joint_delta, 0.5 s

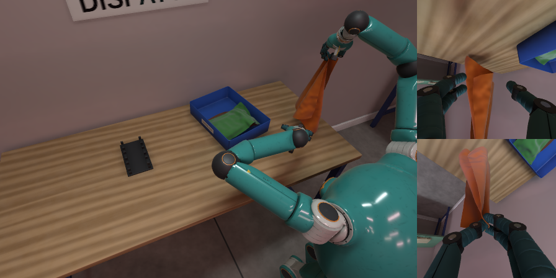R joints 160 66 -90 81 93 -115 4, 519 -262 449, 44 -38 -82, 78 61 13, 0, tips 0 -5 145, 12 2 147, -12 3 147. L joints 115 57 -72 134 -125 54 149, 433 -80 179, 46 -68 -57, 85 52 7, 70, tips 0 44 146, 12 -43 147, -12 -43 147. Torso joints 410. Base. Camera -27 711 977, 57 -39 -72, -55 -83 1

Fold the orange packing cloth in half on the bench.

R503477475482476500406500t500513494i500489495m500489495 L420384559538327678645501t500500500i500499500m500500500 B500500500
